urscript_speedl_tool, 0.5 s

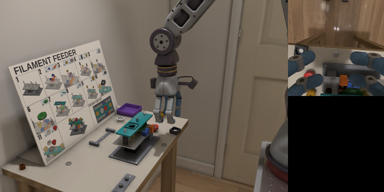R 77 398 786, 6 100 -3, -34 -1 -94, 50, tips 18 -38 140, 18 28 131, -18 28 131, -18 -28 131. Base. Camera 495, 0 37 93, 100 1 0

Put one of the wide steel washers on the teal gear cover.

speedl(in_tool([-0.002, -0.003, 0.102, 0.00, 0.00, -0.10]), a=5)
rq_move(194)
set_thumb([0.000, 0.024, -0.009])
set_index([0.000, -0.003, -0.001])
set_middle([0.000, -0.004, -0.001])
set_ring([0.000, 0.002, -0.001])
set_base([0.000, 0.000, 0.000])
